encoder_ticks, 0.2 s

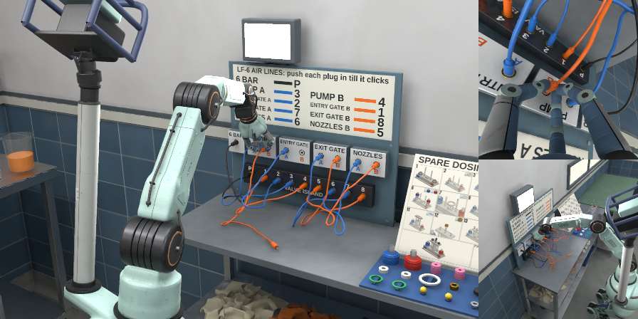R joints -26 28 69 -13 42 -76, 643 280 1082, 52 15 -84, -29 96 -1, 5, tips 0 -22 145, 3 1 146, -7 0 147. Torso joints 230. Base. Camera -728 -995 1677, 67 67 -32, 70 -71 -3
1755,2367,2830,1904,2530,1186,5,0,-22,145,3,1,146,-7,0,147,230,0,0,2048

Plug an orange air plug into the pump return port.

1757,2381,2808,1908,2538,1181,25,0,-1,134,-26,-15,118,27,-16,118,230,0,0,2048
